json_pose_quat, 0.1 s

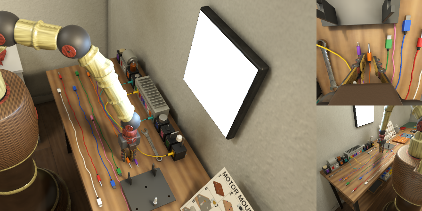R 546 -317 20, 0 0 -100, -100 -1 0, 23. Base. Camera 199 -1050 1290, 37 57 -73, 90 -42 12
{"arm": {"position": [0.546, -0.317, 0.020], "rotation": [0.000, -0.711, 0.703, 0.001], "gripper": 0.023}, "base": [0.000, 0.000, 0.000]}

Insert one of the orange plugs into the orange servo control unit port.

{"arm": {"position": [0.546, -0.317, 0.016], "gripper": 0.013}}
